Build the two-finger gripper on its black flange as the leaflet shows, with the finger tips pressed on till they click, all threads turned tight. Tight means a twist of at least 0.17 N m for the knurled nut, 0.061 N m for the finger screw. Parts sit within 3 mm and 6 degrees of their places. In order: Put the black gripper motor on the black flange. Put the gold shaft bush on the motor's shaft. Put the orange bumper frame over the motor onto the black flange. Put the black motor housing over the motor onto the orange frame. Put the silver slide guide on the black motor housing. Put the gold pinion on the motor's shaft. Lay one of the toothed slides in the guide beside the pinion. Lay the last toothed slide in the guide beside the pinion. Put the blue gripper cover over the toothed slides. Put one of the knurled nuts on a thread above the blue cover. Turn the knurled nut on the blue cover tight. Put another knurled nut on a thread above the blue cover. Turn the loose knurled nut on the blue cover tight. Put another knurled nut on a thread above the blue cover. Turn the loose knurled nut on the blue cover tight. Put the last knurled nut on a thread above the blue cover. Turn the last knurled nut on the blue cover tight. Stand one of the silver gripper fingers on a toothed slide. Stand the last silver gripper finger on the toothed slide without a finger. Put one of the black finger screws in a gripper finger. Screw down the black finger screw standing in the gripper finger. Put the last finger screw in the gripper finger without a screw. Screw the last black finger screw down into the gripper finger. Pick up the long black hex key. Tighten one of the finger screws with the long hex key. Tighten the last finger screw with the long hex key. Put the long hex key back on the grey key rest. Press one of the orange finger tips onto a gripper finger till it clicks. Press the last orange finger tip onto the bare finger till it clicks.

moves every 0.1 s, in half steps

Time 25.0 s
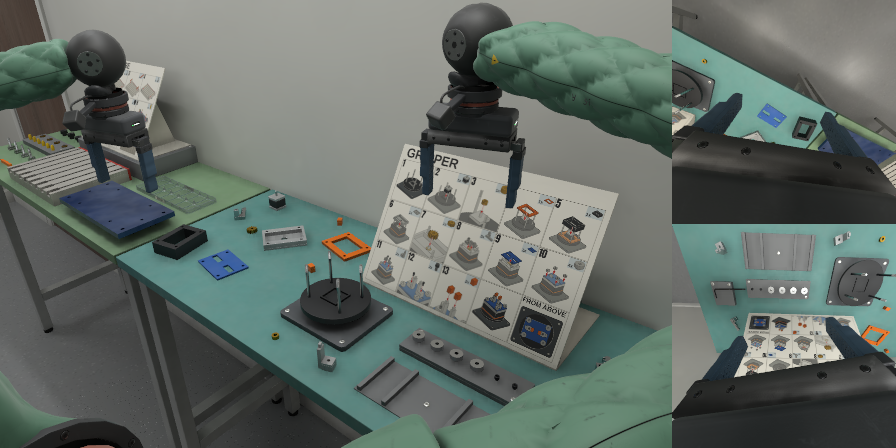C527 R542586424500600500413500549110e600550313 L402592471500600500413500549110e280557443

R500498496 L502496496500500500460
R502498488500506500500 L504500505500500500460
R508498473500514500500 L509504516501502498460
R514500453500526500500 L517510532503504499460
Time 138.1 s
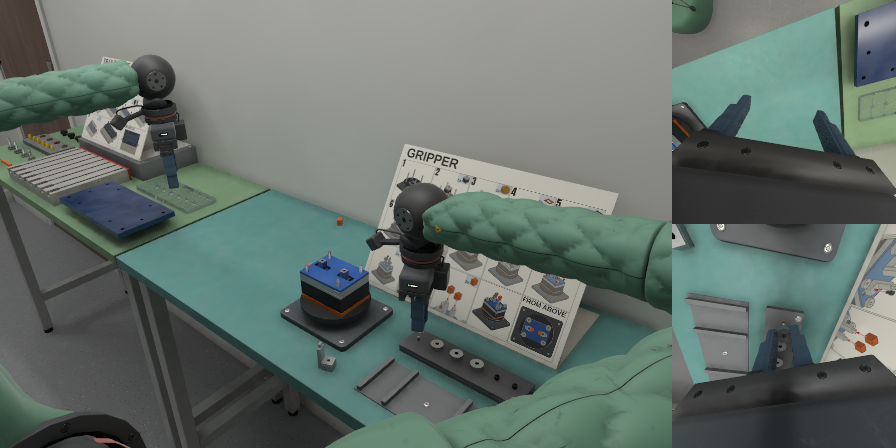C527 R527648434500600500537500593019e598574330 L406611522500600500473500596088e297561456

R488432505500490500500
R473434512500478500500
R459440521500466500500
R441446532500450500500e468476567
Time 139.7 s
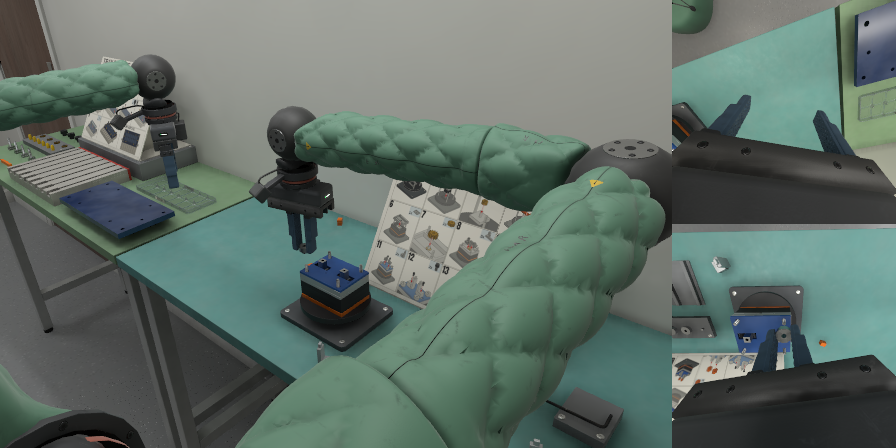C527 R479625461500600500415500553019e570563373 L406611522500600500473500596088e297560456

R499512497
hold
hold
hold
R502498496
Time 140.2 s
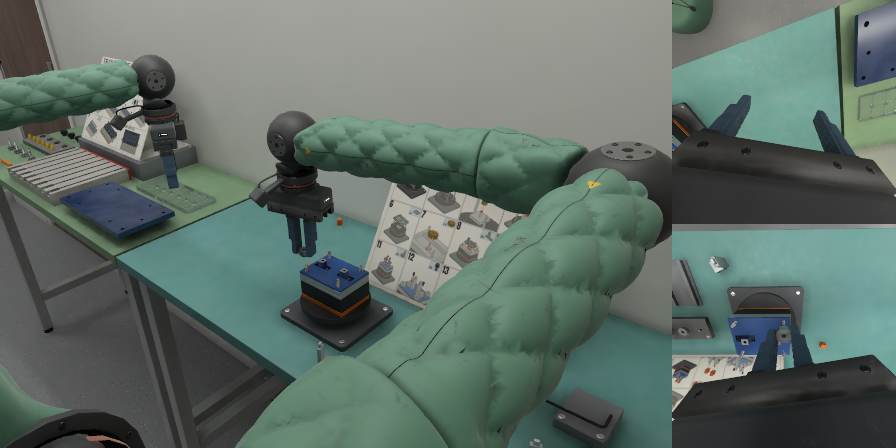C527 R479626461500600500415500552019e570564373 L406611522500600500473500596088e297560456

hold
hold
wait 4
R501506498
R501514498
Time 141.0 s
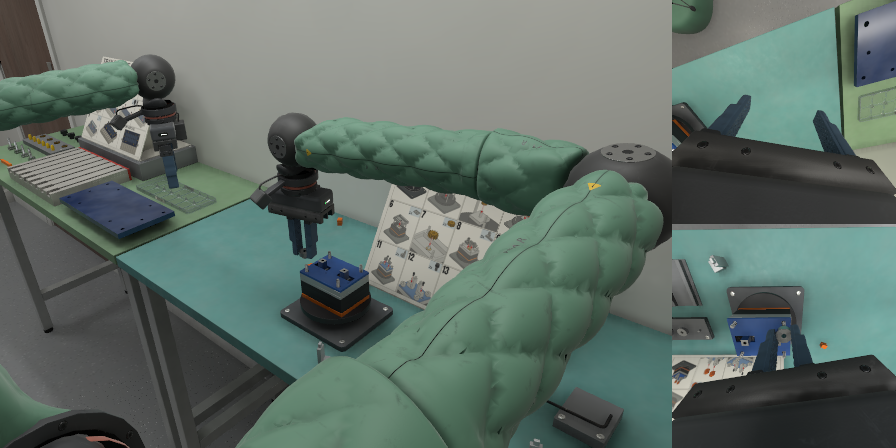C527 R479628461500600500415500553019e570564373 L406611522500600500473500596088e297560456

R501516498
R503512499
R501510498
R502506496
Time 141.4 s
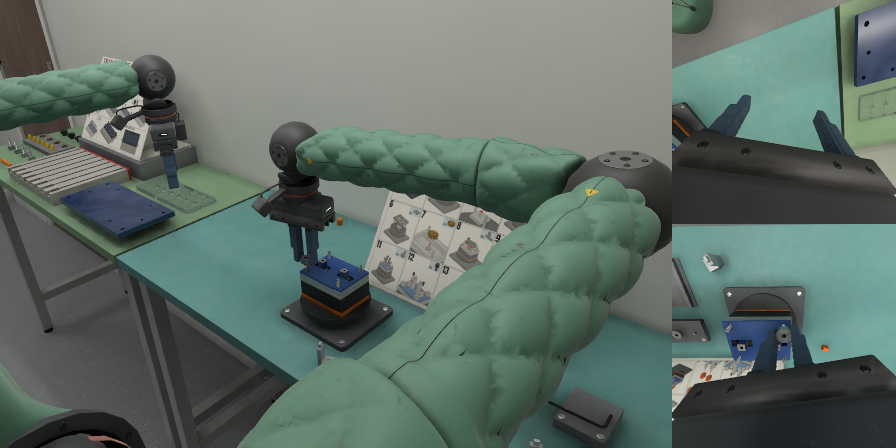C527 R479631462500600500415500553019e570566373 L406611522500600500473500596088e297560456

R502504496
R501502498
R499502497
hold
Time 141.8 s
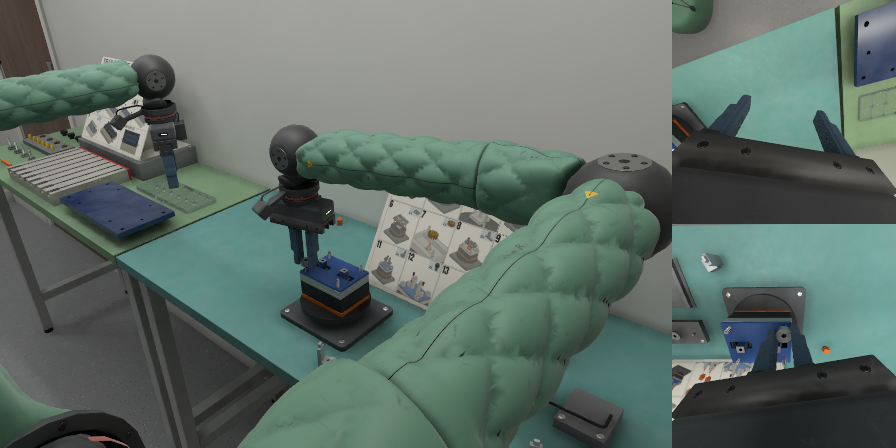C527 R479632461500600500415500553019e570567373 L406611522500600500473500596088e297560456

hold
hold
R502500496
R502504496
R501506498
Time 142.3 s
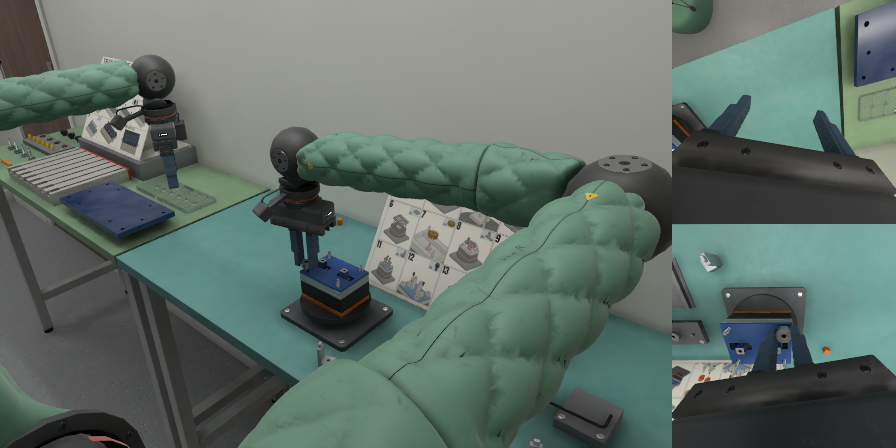C527 R479633461500600500415500553019e570567373 L406611522500600500473500596088e297560456

R499506497
hold
R501500498
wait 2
R501500498502536501500
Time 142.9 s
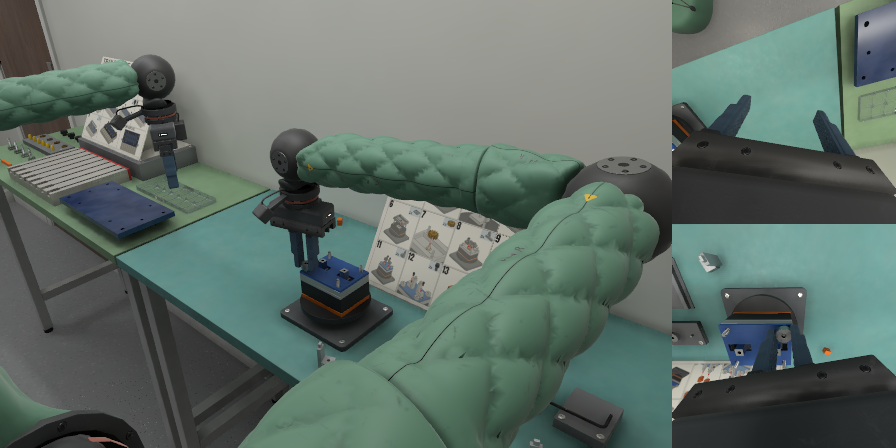C527 R479634461500600500416500555019e570568373 L406611522500600500473500596088e297560456

R501500498502574501500
R501500498500598500500
R501500498500604500500e493502508
R501500498502610501500
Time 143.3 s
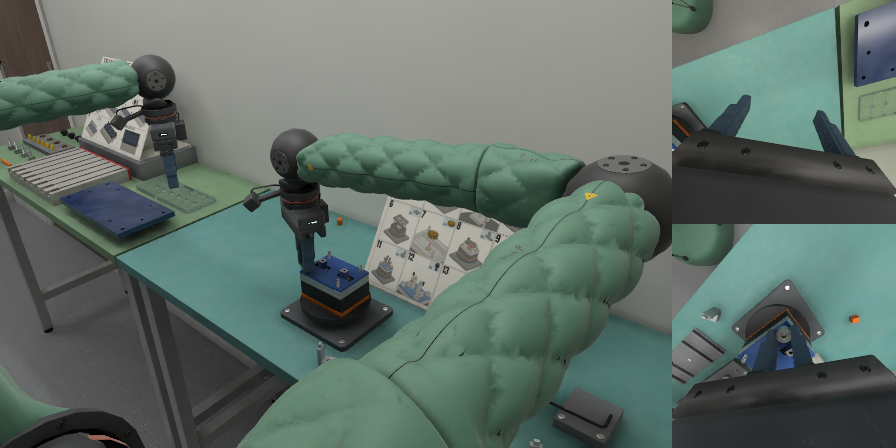C527 R479634461500600500464500593019e570568373 L406611522500600500473500596088e297560456

R501500498503610499500
R501500498500610500500e490500510
R501500498502610501500
R501500498503610499500
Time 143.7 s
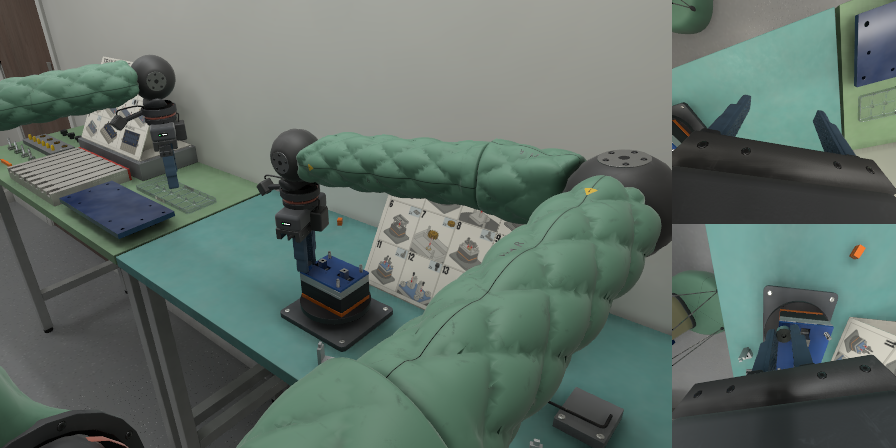C527 R479634461500600500552500586019e570566373 L406611522500600500473500596088e297560456

R501500498500612500500
R501500498500612500500
R501498498501610498500e490496510
R501498498501608498500
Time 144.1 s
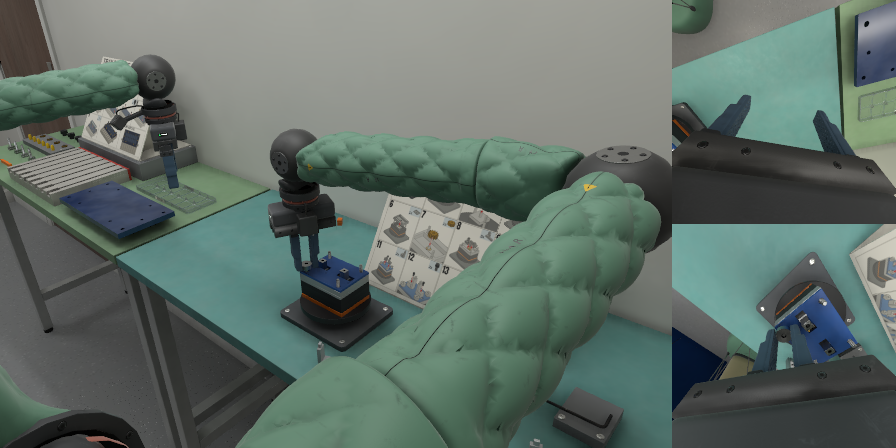C527 R479634461500600500598500520019e569565373 L406611522500600500473500596088e297560456

R501498498502610501500
R501498498503610499500
R501498498501612498500e490496510
R501498498500610500500
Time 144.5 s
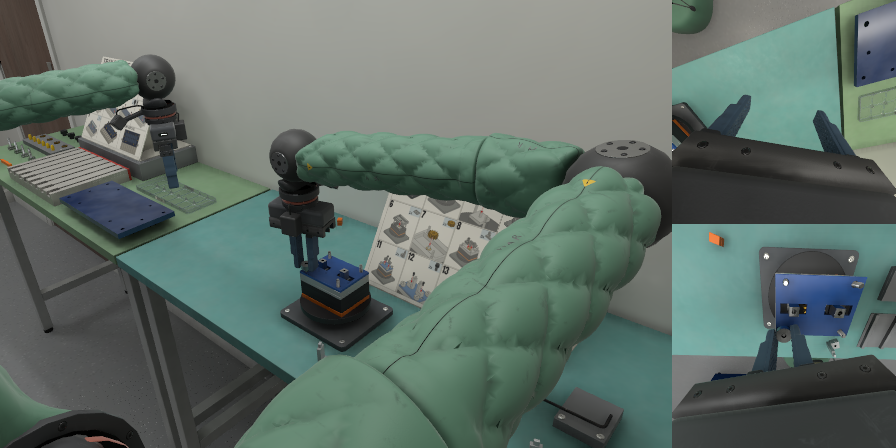C527 R479634461500600500582500443019e569563373 L406611522500600500473500596088e297560456

R501498498500610500500
R501498498500612500500
R501498498500608500500e490496510
R501498498500608500500
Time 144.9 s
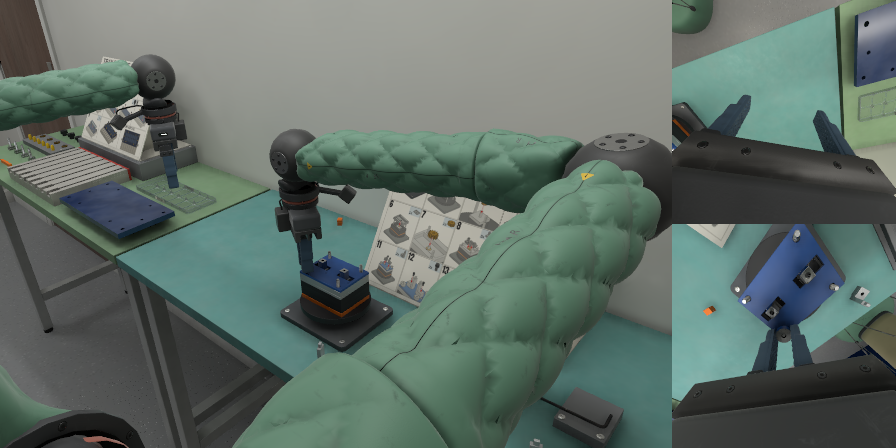C527 R479634461500600500523500403019e569562374 L406611522500600500473500596088e297560456

R501498498500604500500
R501498498500586500500
R501498498500558500500
R501498498500530500500
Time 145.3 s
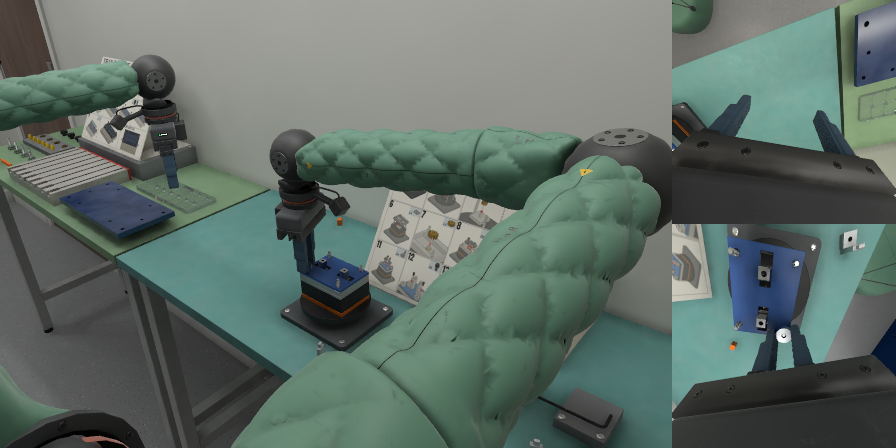C527 R479634461500600500460500408019e569560374 L406611522500600500473500596088e297560456

hold
hold
R501498498500500500510
R501498498500500500505
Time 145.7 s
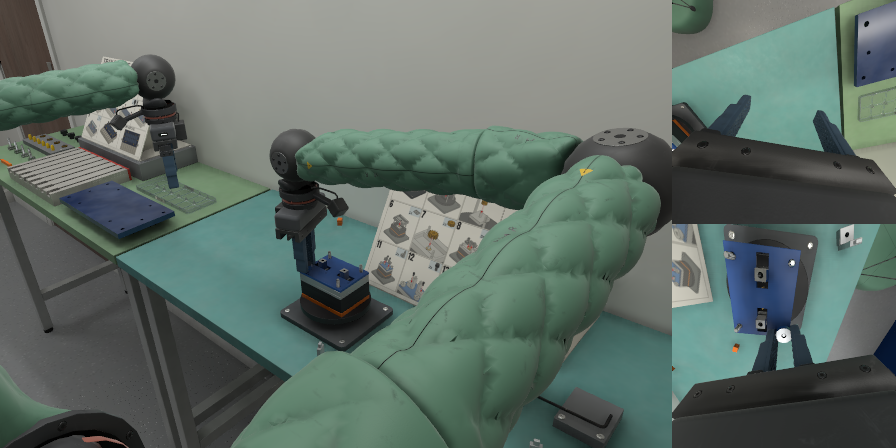C527 R479634461500600500458500409019e569560374 L406611522500600500473500596088e297560456

hold
hold
hold
hold
R502496496502492501500
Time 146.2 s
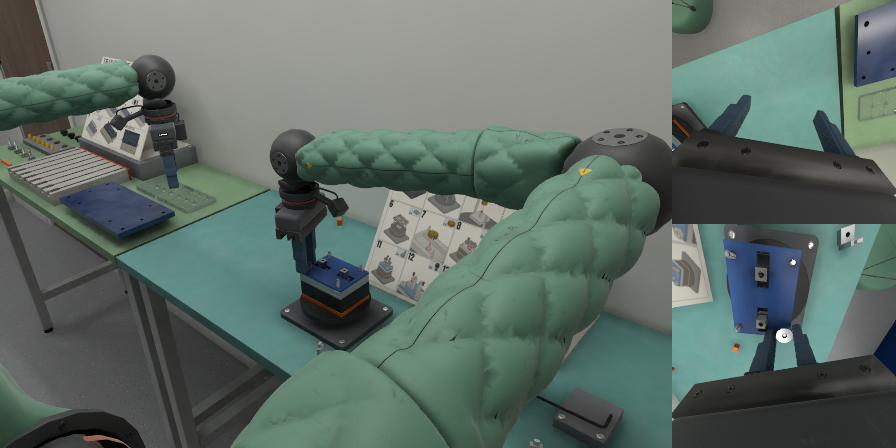C527 R479634462500600500458500409024e569560374 L406611522500600500473500596088e297560456

R502492496502462501500
R502490496500428500500
R499488497501406498500e492508510
R499488497501396498500e492508510
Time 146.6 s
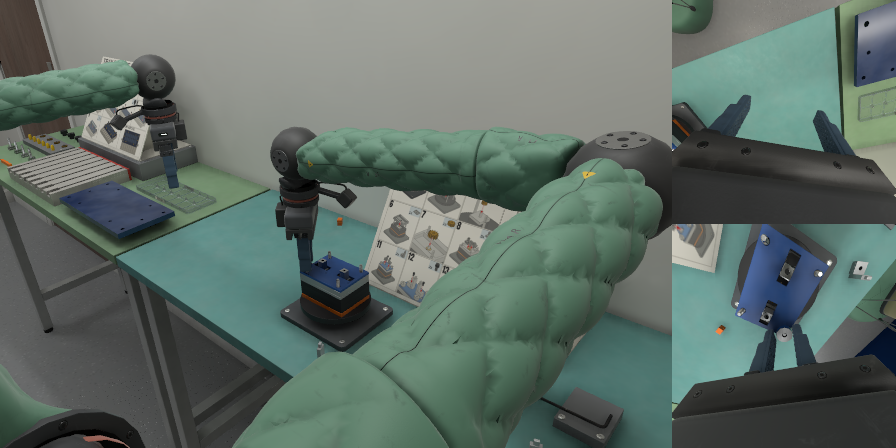C527 R479633461500600500503500400024e569561373 L406611522500600500473500596088e297560456

R501490498500390500500e492510510
R502496496500388500500
R502496496500390500500
R499498497500390500500
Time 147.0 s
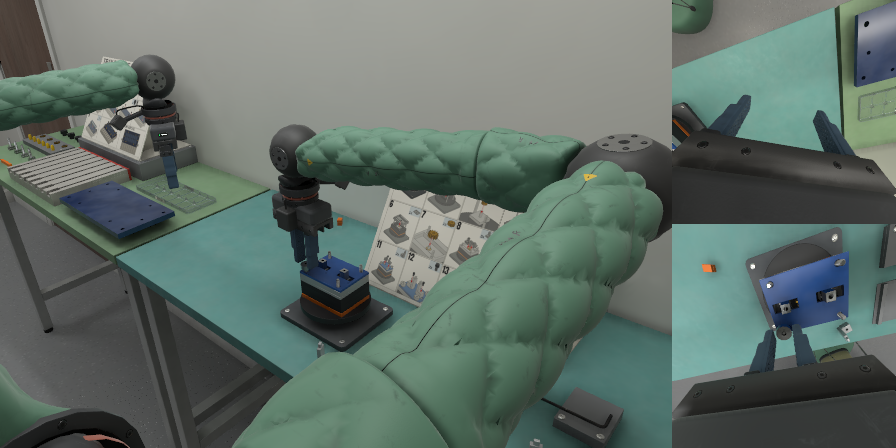C527 R479632461500600500575500434024e569562373 L406611522500600500473500596088e297560456

R499498497500390500500
R499496497500392500500
R502496496500390500500e492514510
R502498496500390500500
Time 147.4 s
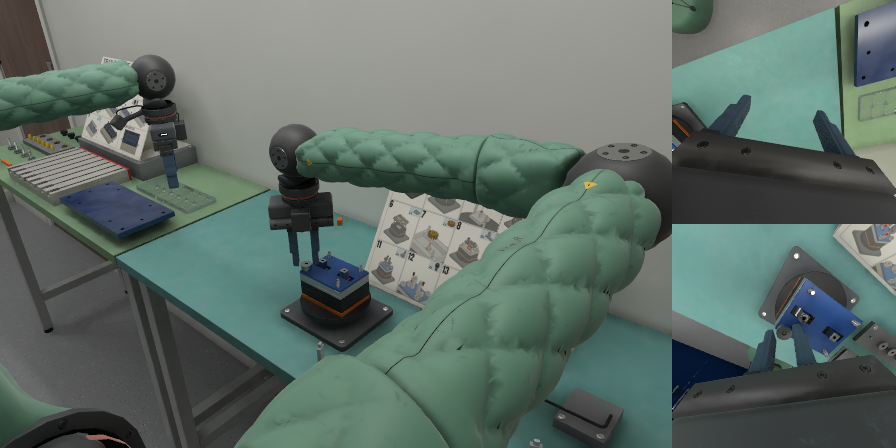C527 R479632462500600500600500502024e569564373 L406611522500600500473500596088e297560456

R501498498500390500500
R499498497500388500500e492514510
R499496497502390501500
R501496498502390501500
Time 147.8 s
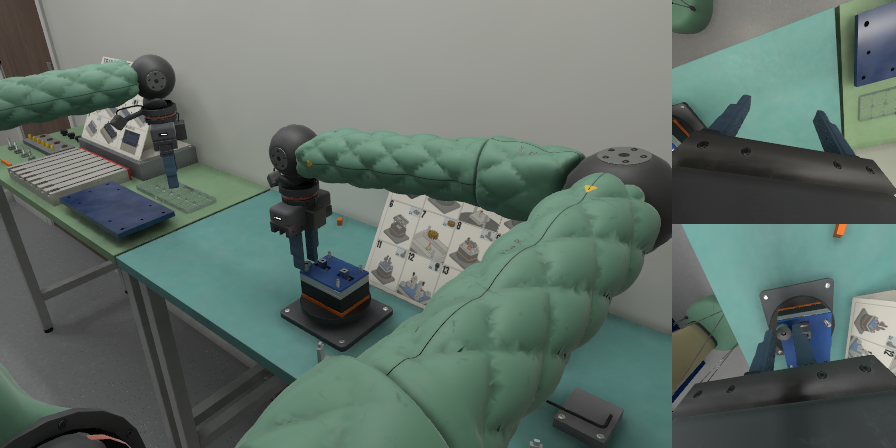C527 R479632462500600500558500581024e570566373 L406611522500600500473500596088e297560456

R502498496500390500500
R500496496500388500500e493510508
R499496497500388500500
R501496498500388500500
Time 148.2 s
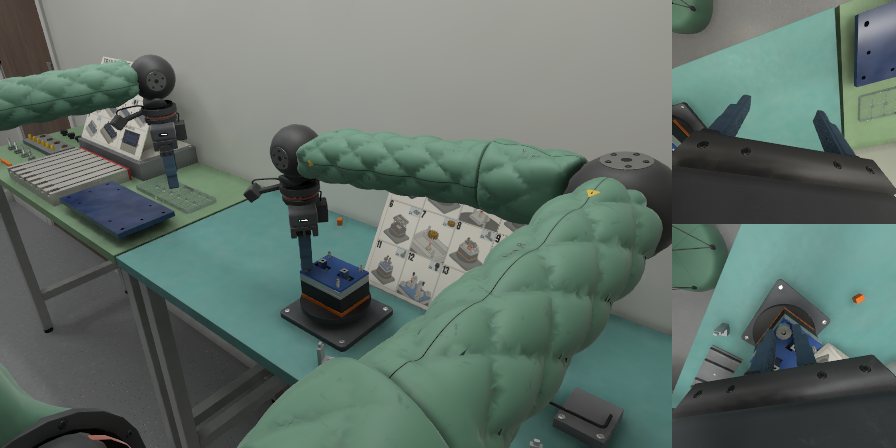C527 R479632461500600500480500598024e570567373 L406611522500600500473500596088e297560456

R499498497500390500500
R502498496500388500500e493512508
R502502496501388498500
R501504498501390498500
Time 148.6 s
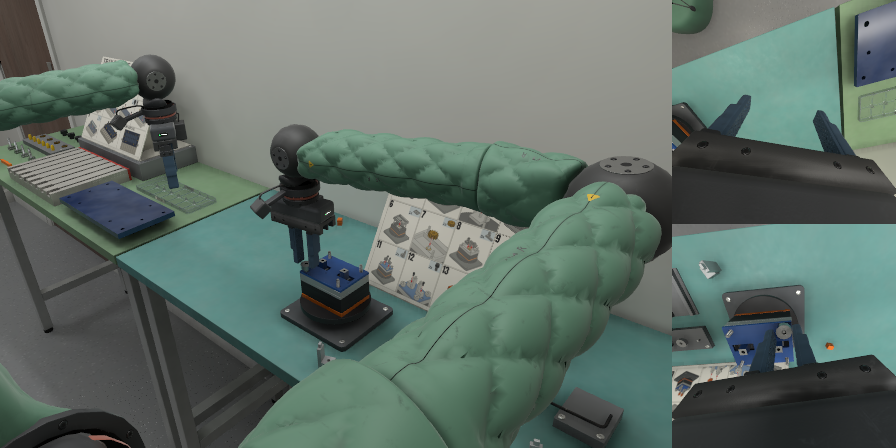C527 R479632462500600501414500551024e570568373 L406611522500600500473500596088e297560456

R499506497500390500500
R500506496500394500500e493512508
R500504496500414500500
R499498497500440500476
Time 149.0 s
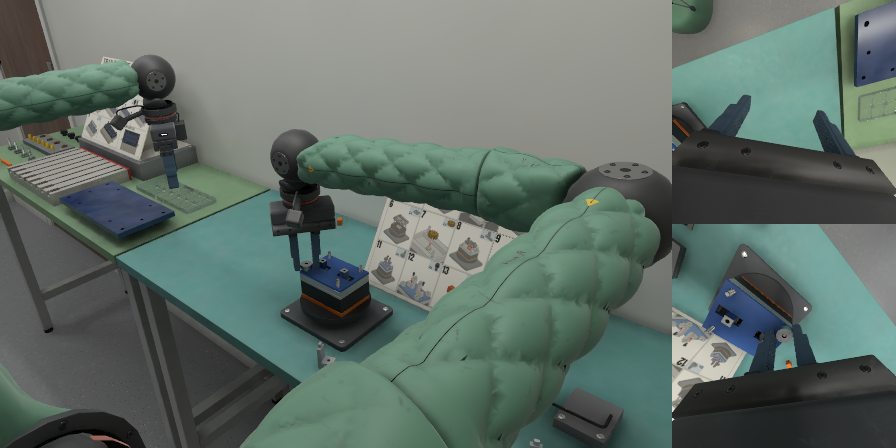C527 R479634461500600500402500479024e570569373 L406611522500600500473500596088e297560456

R501496498500470500500
R501496498500490500500
hold
hold
hold
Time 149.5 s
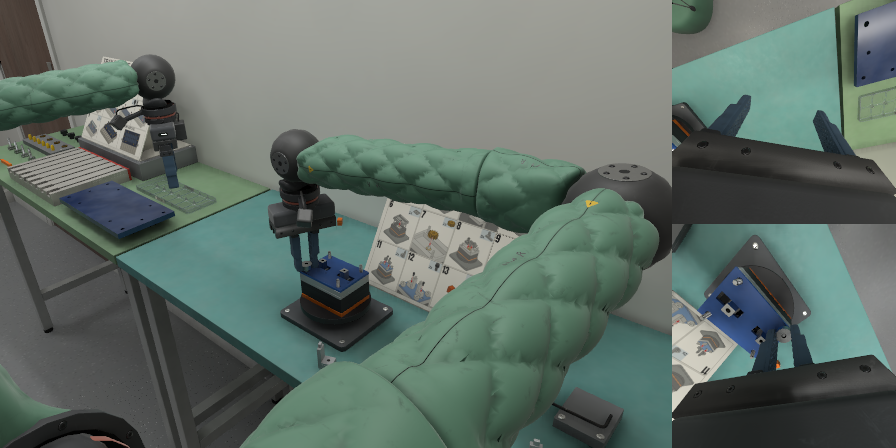C527 R479634461500600500406500465019e570570373 L406611522500600500473500596088e297560456

R502496496500536500500
R502496496500576500500
R502496496500598500500
R501496498500606500500e490498510
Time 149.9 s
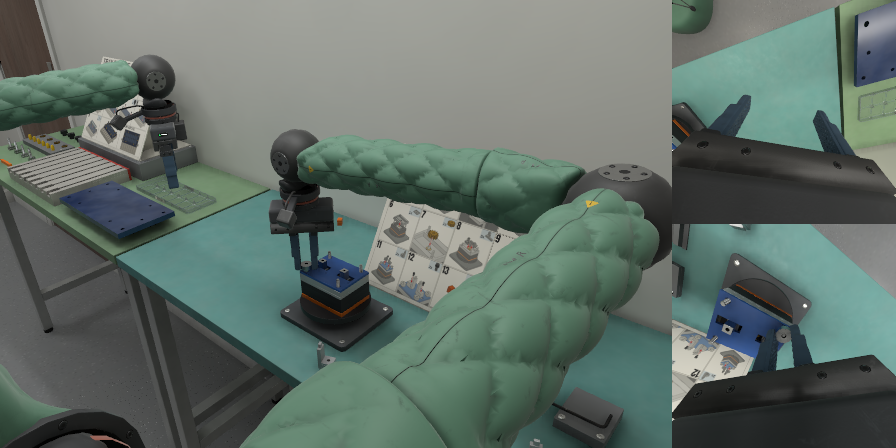C527 R479634461500600500401500510019e570570373 L406611522500600500473500596088e297560456

R501496498500612500500
R501496498500610500500
R501496498500610500500
R501496498500610500500
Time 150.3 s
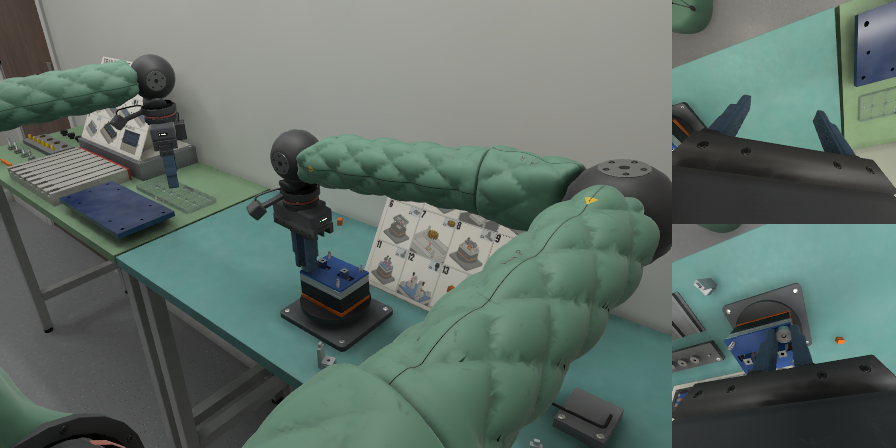C527 R479634461500600500440500580019e570569373 L406611522500600500473500596088e297561456

R501496498500612500500
R501496498500610500500
R501496498500612500500e493500508
R501496498500612500500
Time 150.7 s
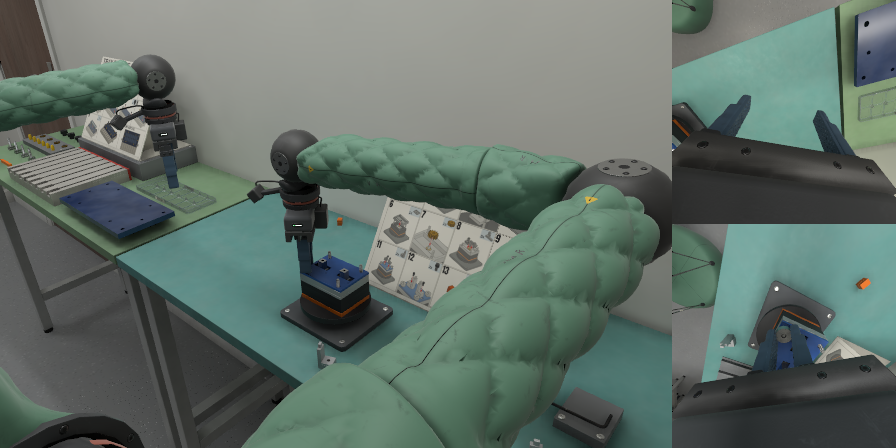C527 R479634461500600500519500598019e570568373 L406611522500600500473500596088e297560456

R501496498500610500500
R501496498502612501500
R500496500503610499500e490496510
R500496500500610500500
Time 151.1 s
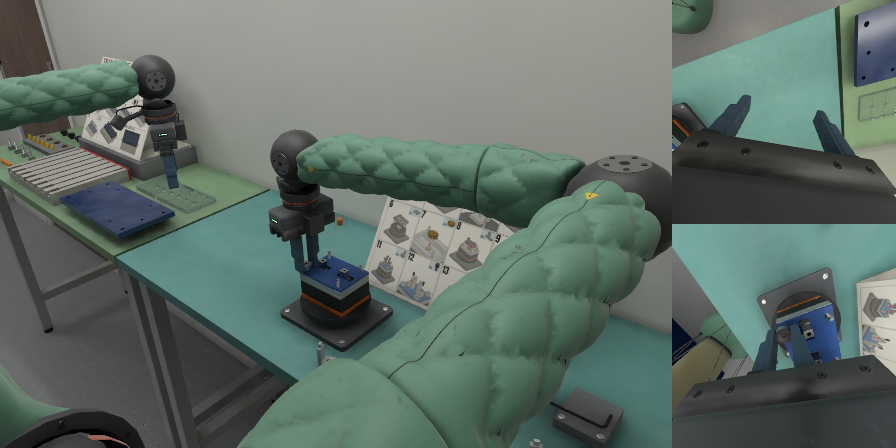C527 R479634461500600500585500552019e570567373 L406611522500600500473500596088e297560456

R500496500502612501500
R501496498503610499500
R501496498501610498500
R501496498500608500500e490496510
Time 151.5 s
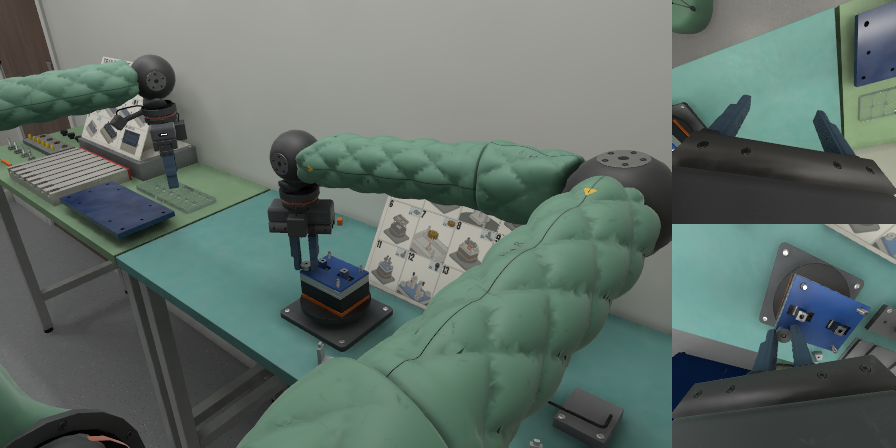C527 R479634461500600500596500472019e569566373 L406611522500600500473500596088e297560456

R501496498502612501500
R503496499501614498500
R503496499500610500500
R503496499502612501500
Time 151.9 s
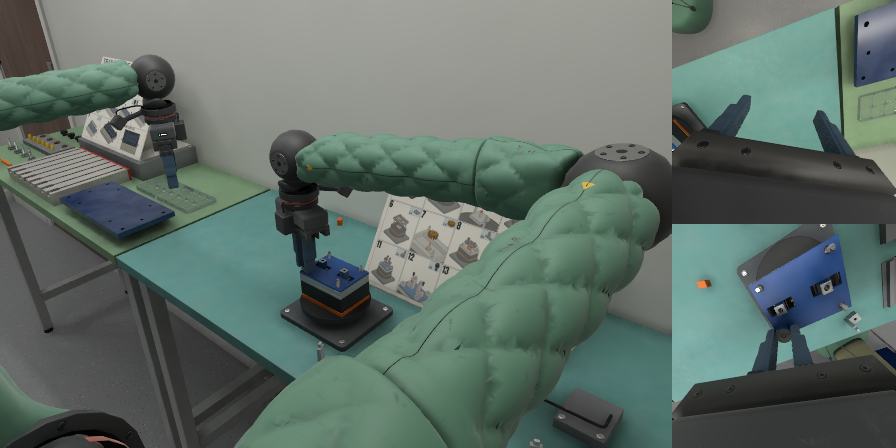C527 R479634461500600500545500411019e569564373 L406611522500600500473500596088e297560456

R503496499502612501500
R503496499501606498500e490494510
R503496499501584498500
R501496498500558500500
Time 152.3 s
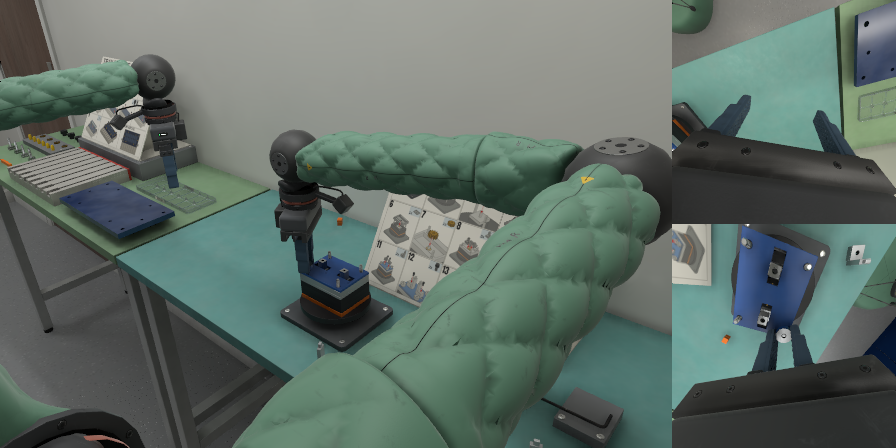C527 R479634461500600500471500404019e569563374 L406611522500600500473500596088e297560456

R501496498500532500500
hold
hold
hold
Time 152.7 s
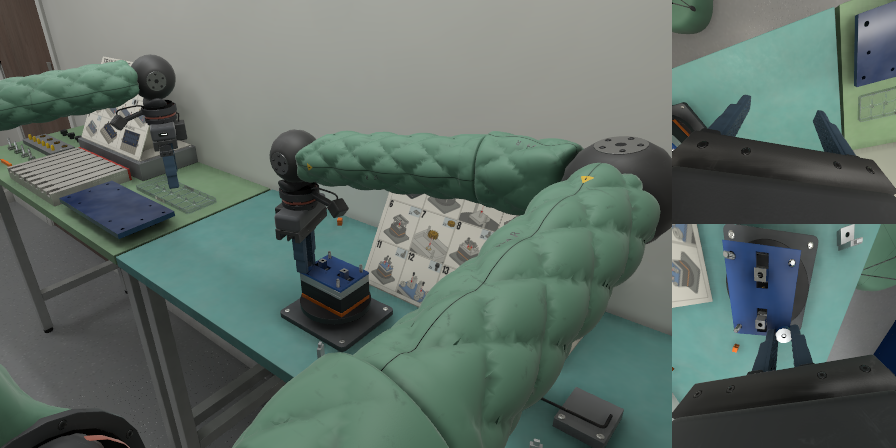C527 R479634461500600500458500409019e569562374 L406611522500600500473500596088e297560456

R501496498502498501510
R501496498502498501505
R504496497500500500500
hold
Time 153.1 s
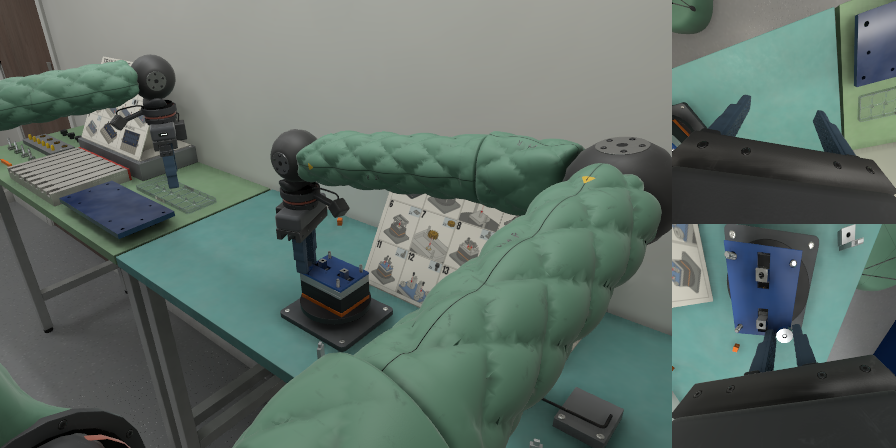C527 R479634462500600500458500409024e569563373 L406611522500600500473500596088e297560456

R499496497501480498500
R499492497501444498500
R499488497500414500500
R502488496500400500500
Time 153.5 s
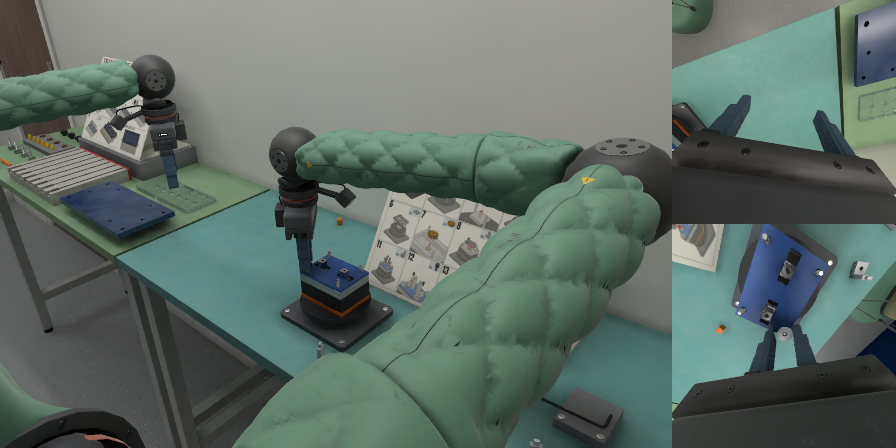C527 R479633462500600500504500400024e569563374 L406611522500600500473500596088e297560456

R502490496500392500500e493508508
R500494496500390500500e493508508
R499496497500390500500
R499498497500392500500
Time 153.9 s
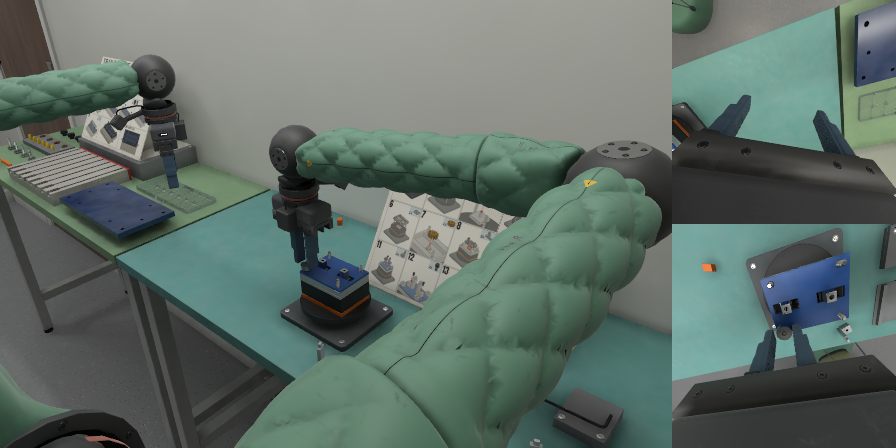C527 R479632462500600500576500435024e569564373 L406611522500600500473500596088e297560456

R501498498500392500500
R502498496500390500500
R502496496500390500500
R499496497500388500500e493506508
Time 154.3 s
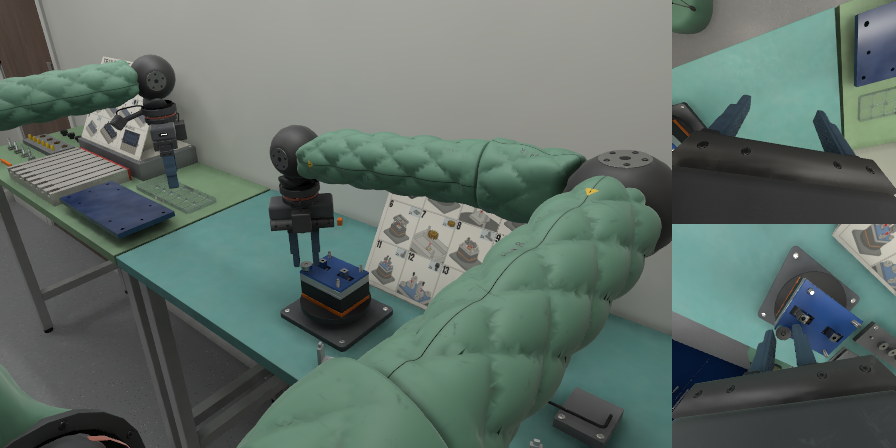C527 R479632461500600500599500511024e570566373 L406611522500600500473500596088e297560456

R499496497500390500500
R499496497500390500500
R502498496500388500500
R501498498500390500500
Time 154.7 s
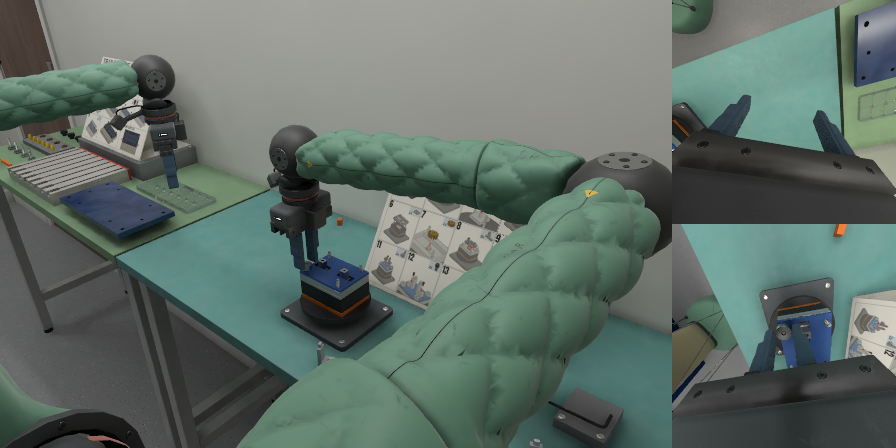C527 R479632461500600500559500581024e570567373 L406611522500600500473500596088e297560456

R501496498500390500500
R499496497500388500500e493508508
R500498496500388500500
R500498496500390500500
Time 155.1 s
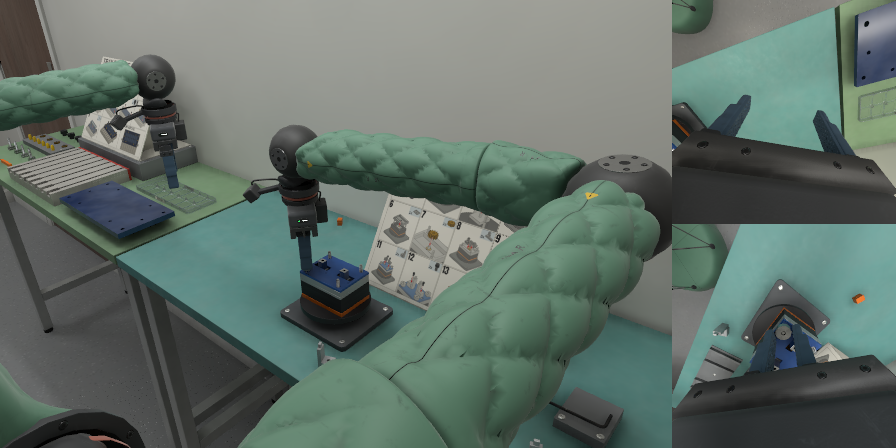C527 R479632461500600500480500598024e570567373 L406611522500600500473500596088e297560456

R502498496500390500500
R501498498500388500500
R499500497500388500500e493508508
R499502497500390500500
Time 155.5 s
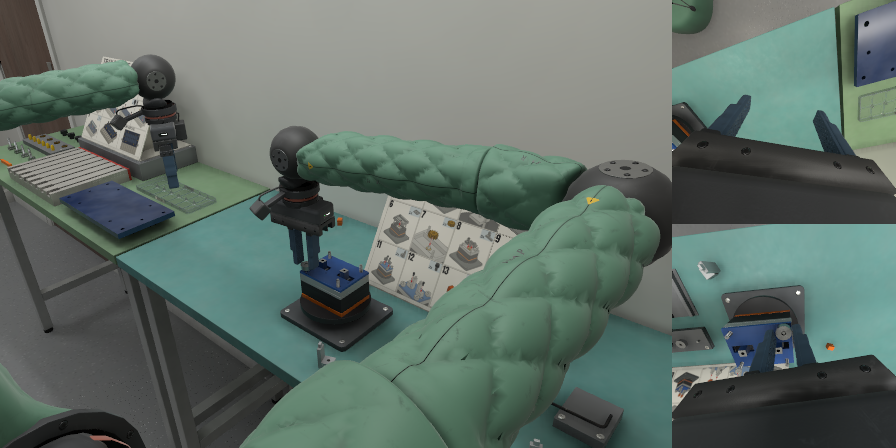C527 R479633462500600500414500551024e570569373 L406611522500600500473500596088e297560456

R502504496500390500500
R502506496500388500500
R501504498500404500500
R499500497500428500500
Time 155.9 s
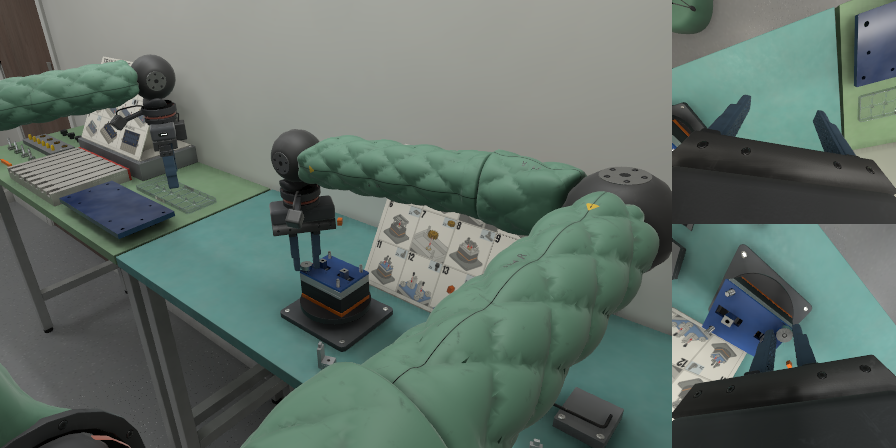C527 R479634462500600500402500478024e570571373 L406611522500600500473500596088e297560456

R499498497501454498476
hold
R499496497500496500500
R502496496
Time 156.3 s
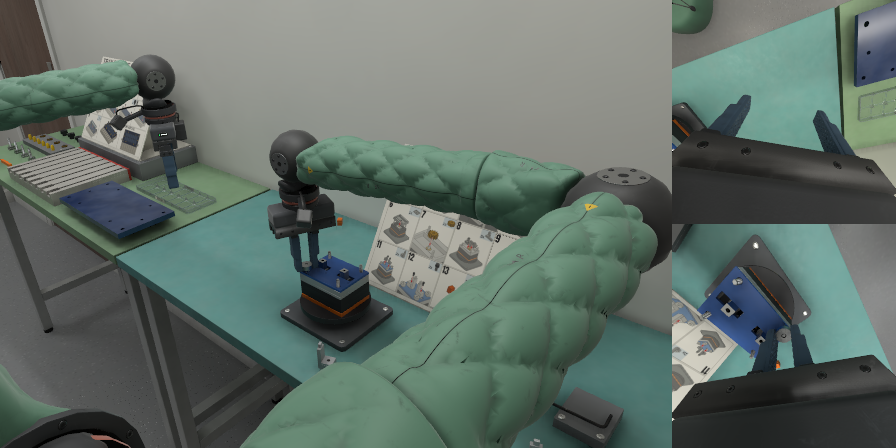C527 R479634461500600500406500465019e570571373 L406611522500600500473500596088e297560456

hold
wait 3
R502496496500538500500
R502496496500576500500e494498506
R502496496500596500500
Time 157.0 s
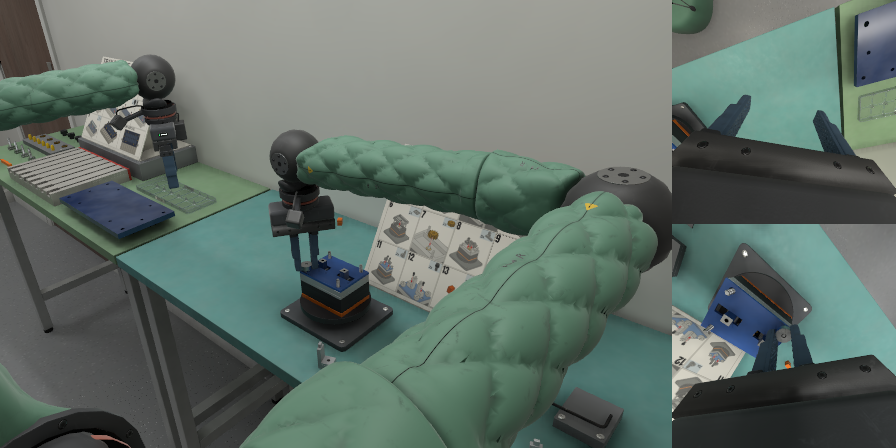C527 R479634461500600500401500483019e570570373 L406611522500600500473500596088e297560456

R502496496500606500500
R502496496502612501500
R501496498502614501500
R501496498500612500500
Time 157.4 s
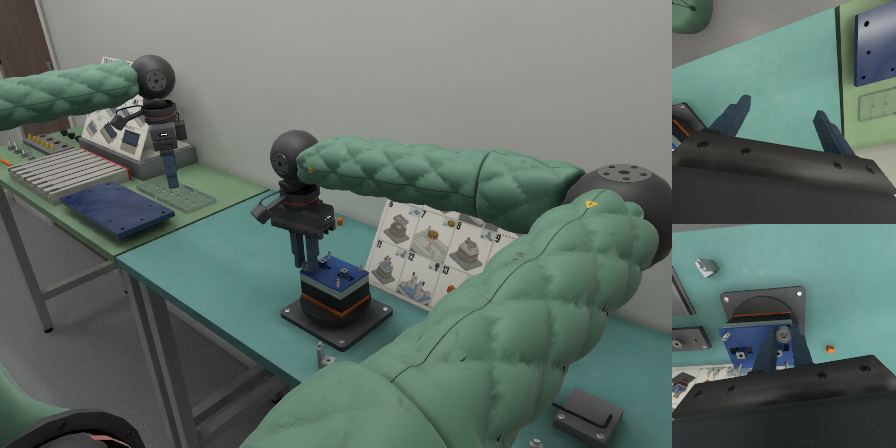C527 R479634461500600500425500566019e570570373 L406611522500600500473500596088e297560456

R499496497500612500500e493502508
R499496497502610501500 Le514504508
R499496497502610501500e494502506
R501496498500608500500
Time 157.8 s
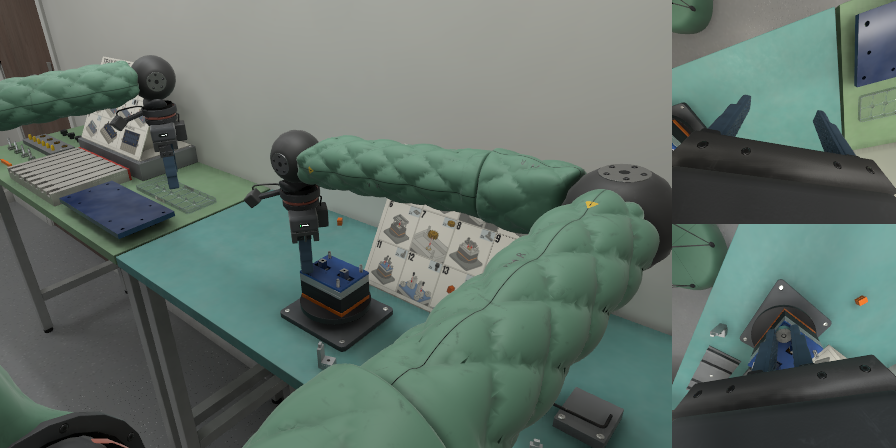C527 R479634461500600500499500600019e570570373 L406611522500600500473500596088e297560456

R501496498500610500500
R501496498502612501500
R500496500502610501500e494500506
R500496500502612501500
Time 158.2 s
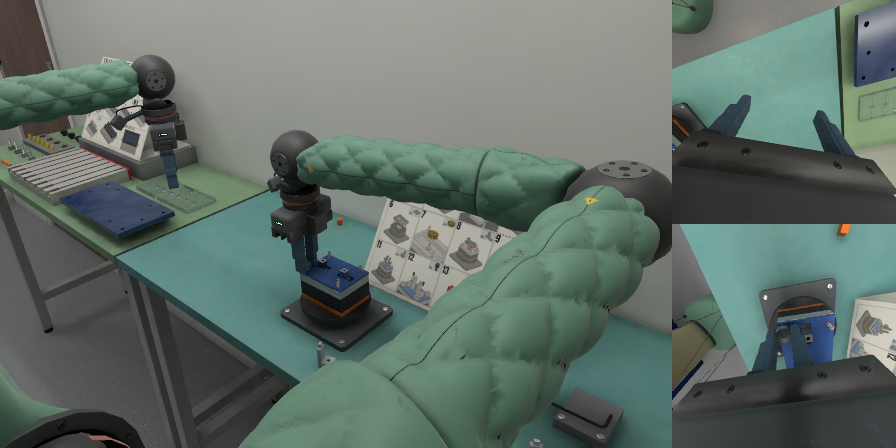C527 R479634461500600500573500569019e570568373 L406611522500600500473500596088e297560456

R500496500502610501500
R500496500500612500500
R500496500500612500500
R500496500503612499500e494498506
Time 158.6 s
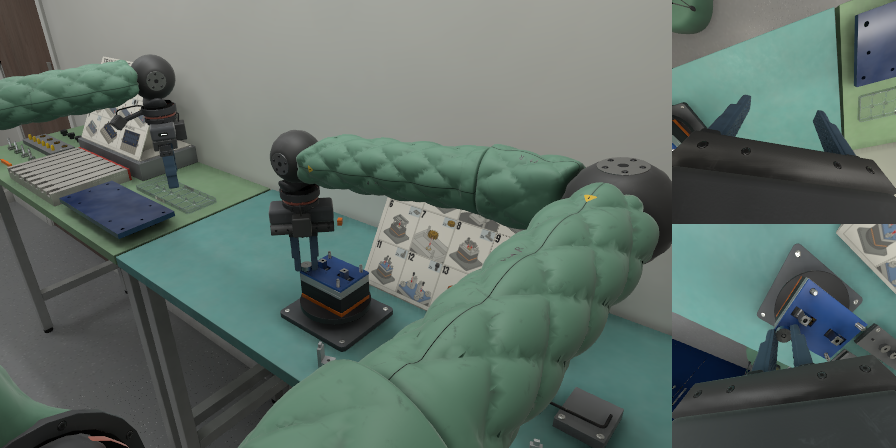C527 R479634461500600499600500492019e570568373 L406611522500600500473500596088e297560456

R502496501503610499500
R503496499503612499500
R503496499500610500500e494500506
R503496499500610500500
